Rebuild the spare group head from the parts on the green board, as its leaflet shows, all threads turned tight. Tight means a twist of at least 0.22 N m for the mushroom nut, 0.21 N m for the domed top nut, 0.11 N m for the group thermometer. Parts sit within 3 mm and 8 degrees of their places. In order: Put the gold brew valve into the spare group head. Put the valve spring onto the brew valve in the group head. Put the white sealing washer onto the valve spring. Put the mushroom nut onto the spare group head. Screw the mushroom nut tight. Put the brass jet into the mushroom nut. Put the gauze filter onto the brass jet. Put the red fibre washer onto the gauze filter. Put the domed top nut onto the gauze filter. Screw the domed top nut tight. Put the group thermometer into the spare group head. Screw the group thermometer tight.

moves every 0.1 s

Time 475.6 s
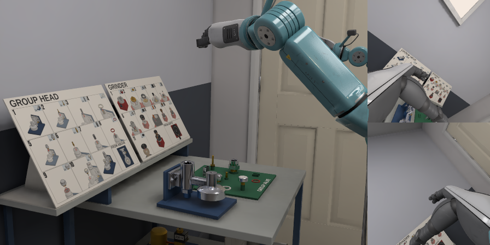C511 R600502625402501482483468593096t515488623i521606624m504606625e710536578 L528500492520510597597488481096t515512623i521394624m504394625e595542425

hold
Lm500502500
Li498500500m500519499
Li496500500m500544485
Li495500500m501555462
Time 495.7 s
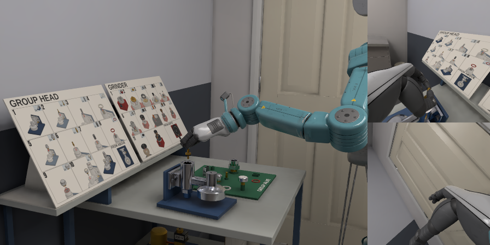C511 R700535737406501534531468589096t515488623i521606624m504606625e771564640 L504580555441565548564500577000t518464606i519446608m507456568e605556506

L499504500
L499508499
L499512499
L500515500
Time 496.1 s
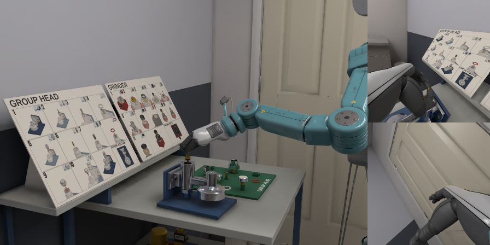C511 R700535737406501534531468589096t515488623i521606624m504606625e771564640 L503584555441565548564500577000t518464606i519446608m507456568e606557507

L500516500
L500515500e502506503
L500513500e502504502
L500512500e502504502
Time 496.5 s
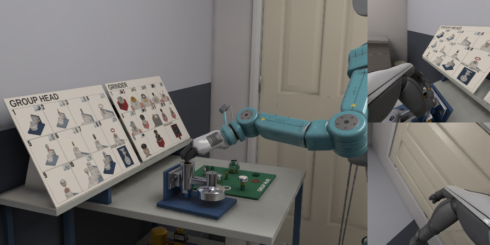C511 R700535737406501534531468589096t515488623i521606624m504606625e771564640 L503590555441565548564500577000t517464606i519446608m507456568e607560508

L500510500e502504503
L500508500e502504502
L500504500e501502501
Le500501500
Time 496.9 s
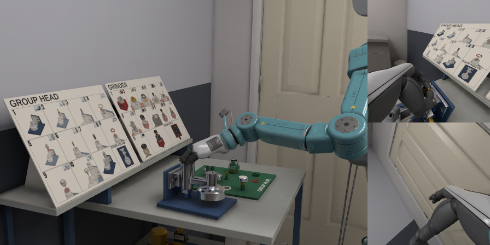C511 R700535737406501534531468589096t515488623i521606624m504606625e771564640 L503593555441565548564500577000t518464606i519446608m507456568e607561509

hold
hold
Lt501499500
Lt500499500i500501500
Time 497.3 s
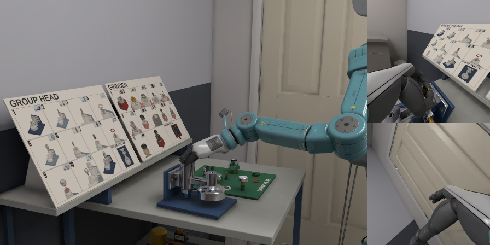C511 R700535737406501534531468589096t515488623i521606624m504606625e771564640 L503593555441565548564500577000t518465607i519446608m507456568e607561509

Lt500501500i500499500
Lt500501500i500498500
Lt500502500i500498500
Lt500503500i500497499
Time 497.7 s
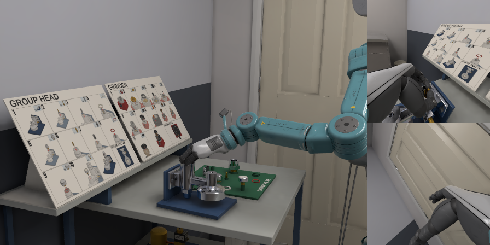C511 R700535737406501534531468589096t515488623i521606624m504606625e771564640 L503593555441565548564500577001t518466607i519444609m507456568e607561509

Lt500506500i499493500m500500501
Lt500505501i499492500m500500503
Lt500502500i499494500m500500505
hold
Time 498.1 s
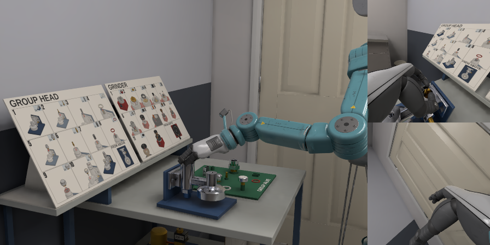C511 R700535737406501534531468589096t515488623i521606624m504606625e771564640 L503593555441565548564500577010t517471607i518436608m507456572e607561509

Lm499500503
hold
hold
L503491498t500503500i500497500m500500501
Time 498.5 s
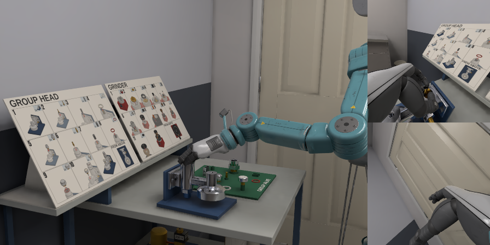C511 R700535737406501534531468589096t515488623i521606624m504606625e771564640 L504592555441565548564500577010t518470607i518436608m506456573e607561509

L507482498
L513481505500502500500e505490490
L517487515500505500500e506493492
L522499527500508500500e506502498
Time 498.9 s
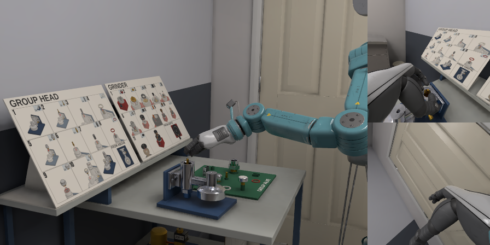C511 R700535737406501534531468589096t515488623i521606624m504606625e771564640 L510586559443564551567500574014t518473607i518433608m506456574e609558506

L525510538500509500500e506510504
L524517544500509500500e504515510
L522520545501509500500e502518515
L521525545501508500500e502520518
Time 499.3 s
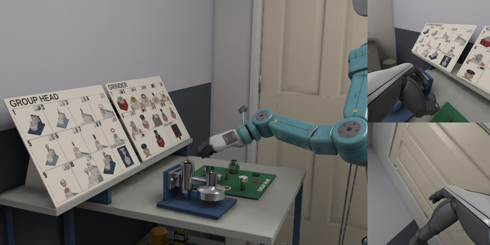C511 R700535737406501534531468589096t515488623i521606624m504606625e771564640 L520593577450564558576500565014t518473607i518433608m506456574e611564509

L519526545500508500500
L516527545500508500500
L513528545500508500500
L508527544500508500500
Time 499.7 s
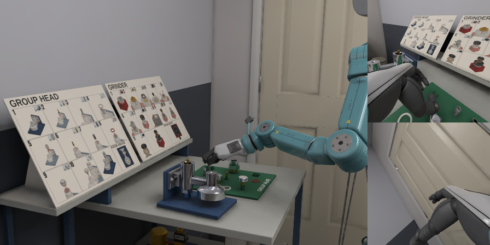C511 R700535737406501534531468589096t515488623i521606624m504606625e771564640 L527605596457564563583500556014t518473607i518433608m506456574e612574520

L504526540500507500500e496515528
L500520531e495511523
L497514521501502500500
L497507510
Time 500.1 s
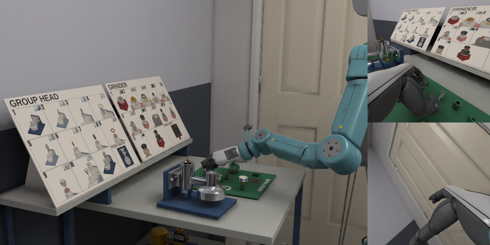C511 R700535738406501534531468589096t515488623i521606624m504606625e771564640 L527613608460564566586500551014t518473607i518433608m506456574e611579530

hold
hold
hold
hold
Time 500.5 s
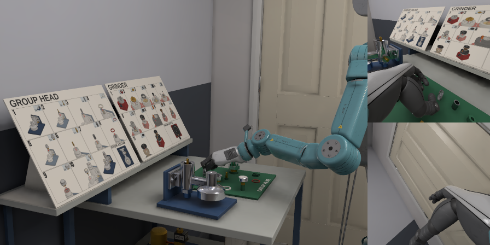C511 R700535737406501534531468589096t515488623i521606624m504606625e771564640 L527613609460564566586500551014t518473607i518433608m506456574e610580531

hold
L500500499
hold
hold
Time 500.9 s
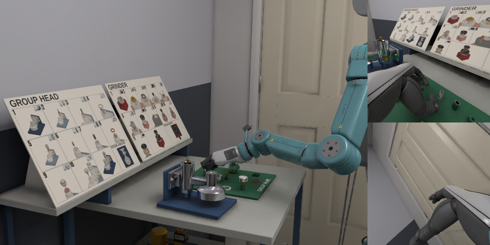C511 R700535737406501534531468589096t515488623i521606624m504606625e771564640 L527613608460564566586500551014t518473607i518433608m506456574e610580531

hold
L496505506
L492509513
L490509515
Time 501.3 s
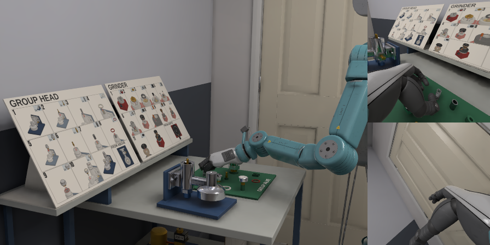C511 R700535737406501534531468589096t515488623i521606624m504606625e771564640 L525615612460564566586500551014t518473607i518433608m506456574e610581534

L491508514
L493507511
L494506510t500497500i500503500
L495505508t500495500i500506500
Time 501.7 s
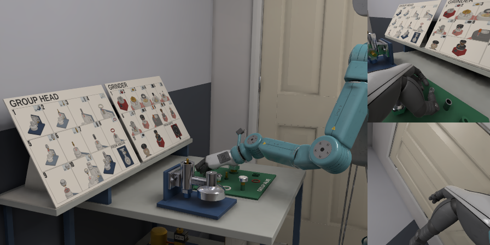C511 R700535737406501534531468589096t515488623i521606624m504606625e771564640 L521618616460564566586500551012t518472607i518434608m506456574e608582541

L496505507
L497503504i501506500
Lt500498500i501506500
Li501506500
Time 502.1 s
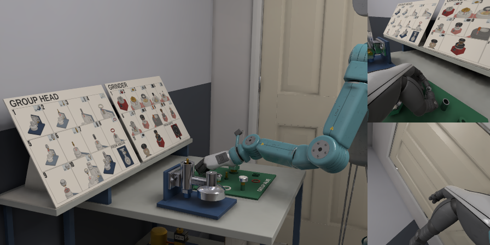C511 R700535737406501534531468589096t515488623i521606624m504606625e771564640 L520619618460564566586500551004t518468607i518441609m506456574e607583543

Lt500498500i501506500
Lt500500499i500502498
Lt500498498i500503497m500500497
L500499500i500502497
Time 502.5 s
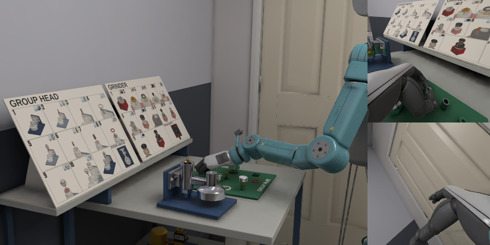C511 R700535737406501534531468589096t515488623i521606624m504606625e771564640 L521619618460564566586500551003t518468606i519444608m506456573e607583543

L500493500t501496498i501504498m500500497
L500485499m500500497
L499478495499499500500t500497499m500500497e493493490
L497474490500497500500m500500497
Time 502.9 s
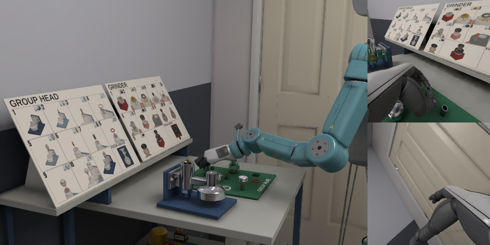C511 R700535737406501534531468589096t515488623i521606624m504606625e771564640 L520612616460564565585501552002t518466606i519443608m506456569e606581541

L495470479500494500500
L493468468500492499500m500500497
L490469460500490500500e496489477
L489472457500490500500
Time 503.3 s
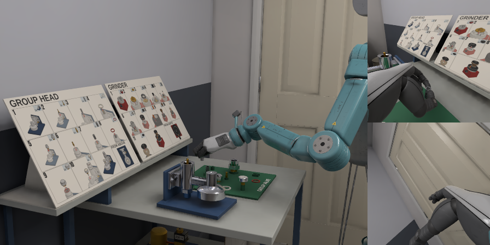C511 R700535737406501534531468589096t515488623i521606624m504606625e771564640 L516599602452564560578500563002t518466606i519443608m506456566e604578533

L489475456500490500500m500499498
L489476455500490500500
L489479454500489500500e500487479
L488480453500489500500e499486479
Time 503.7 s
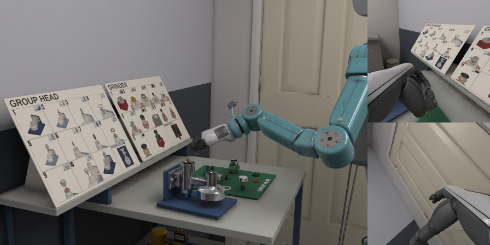C511 R700535737406501534531468589096t515488623i521606624m504606625e771564640 L511589583444564552568500574002t518466606i519443608m506455564e604572524

L488482452499489500500e500487481
L488483453500489500500e502488484
L488486454500489500500e502490487
L489490458500489500500e502493490
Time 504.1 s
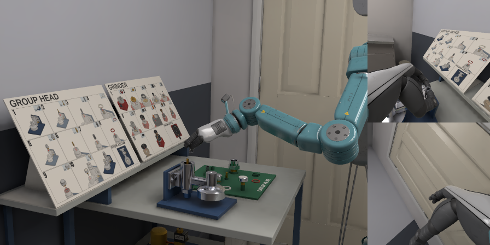C511 R700535737406501534531468589096t515488623i521606624m504606625e771564640 L506583562436564543555500583002t518466606i519443608m506455564e604567517

L492496468499491500500
L495501480499494500500
L498503490
L499501497500499500500
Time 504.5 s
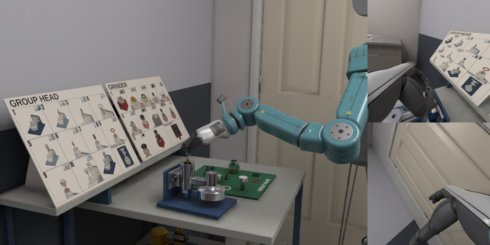C511 R700535737406501534531468589096t515488623i521606624m504606625e771564640 L504582555434564538549500587002t518466606i519443608m506455564e605566515

L500500500500499500500
hold
hold
hold
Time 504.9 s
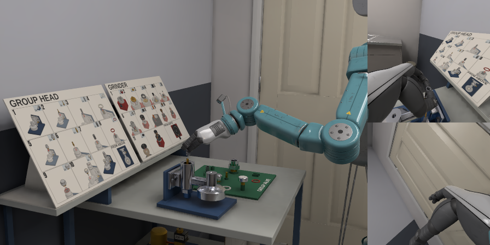C511 R700535737406501534531468589096t515488623i521606624m504606625e771564640 L504582555433564537549500587002t518466606i519443608m506455564e605567516

hold
hold
L500500501
hold
